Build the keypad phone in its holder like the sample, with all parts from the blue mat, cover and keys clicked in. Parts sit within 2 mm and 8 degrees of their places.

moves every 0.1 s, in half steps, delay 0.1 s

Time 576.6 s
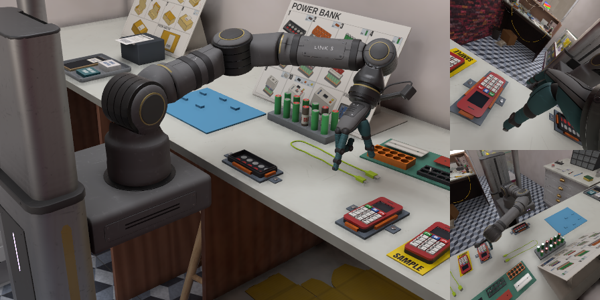C526 R562634522512598482417500444062t513489603i513590604m506537562e501593570

hold
R500496502
hold
hold
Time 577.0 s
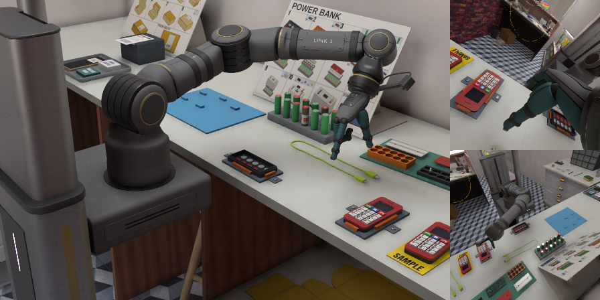C526 R562631525512598483417500444061t513489603i513589604m506537562e501592570

hold
hold
hold
hold
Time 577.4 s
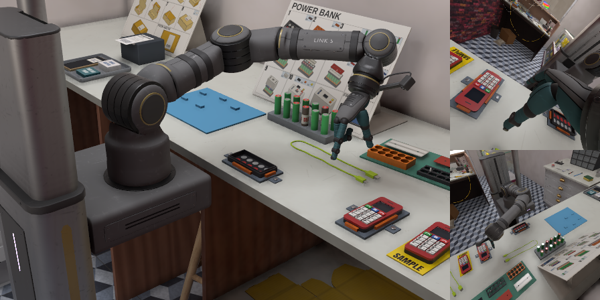C526 R562631525512598483417500444061t513489603i513589604m506537562e501592570

hold
hold
hold
hold
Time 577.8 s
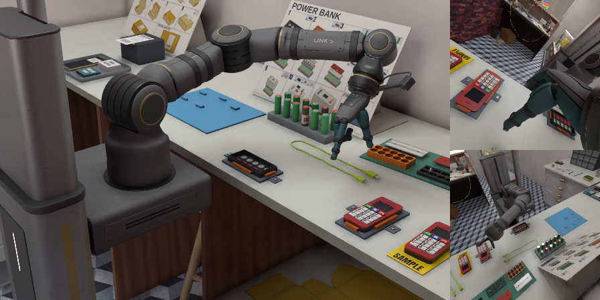C526 R562631525512598483417500444061t513489603i513589604m506537562e501592570

done
